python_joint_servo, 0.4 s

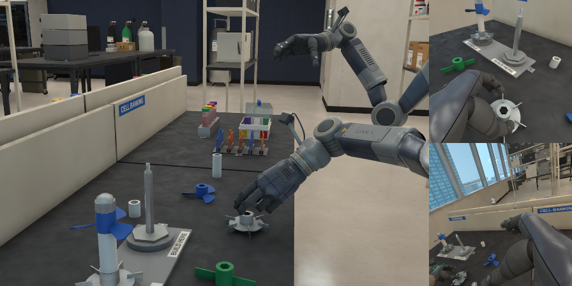R joints 9 42 6 98 62 -91 18, 535 -88 365, -2 85 -52, 94 19 27, 96, tips 15 -12 123, 21 106 124, 4 106 125, -13 107 122, -28 104 102. L joints 72 52 -109 101 -3 -75 139, 522 320 62, 59 -14 -79, -24 -97 0, 53, tips 15 -13 124, 24 -81 125, 6 -81 125, -10 -40 66, -22 -39 60. Torso joints 605. Base. Camera 226 1157 438, 40 -88 -26, -91 -42 1
right.servo_j([0.156, 0.738, 0.102, 1.703, 1.082, -1.583, 0.315])
right.gripper.move(0.096)
right.move_thumb(0.015, -0.012, 0.123)
right.move_index(0.021, 0.106, 0.124)
right.move_middle(0.004, 0.106, 0.125)
right.move_ring(-0.013, 0.107, 0.122)
right.move_little(-0.028, 0.104, 0.102)
left.servo_j([1.254, 0.900, -1.906, 1.771, -0.054, -1.306, 2.426])
left.gripper.move(0.053)
left.move_thumb(0.015, -0.013, 0.124)
left.move_index(0.024, -0.081, 0.125)
left.move_middle(0.006, -0.081, 0.125)
left.move_ring(-0.010, -0.040, 0.066)
left.move_little(-0.022, -0.039, 0.060)
torso.move(0.605)
base.move(0.000, 0.000, 0.000)

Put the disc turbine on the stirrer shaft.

left.servo_j([1.251, 0.873, -1.952, 1.696, -0.094, -1.244, 2.463])
left.gripper.move(0.022)
left.move_thumb(0.015, -0.031, 0.124)
left.move_index(0.024, -0.067, 0.125)
left.move_middle(0.006, -0.065, 0.125)
left.move_ring(-0.010, -0.041, 0.066)
left.move_little(-0.021, -0.039, 0.060)
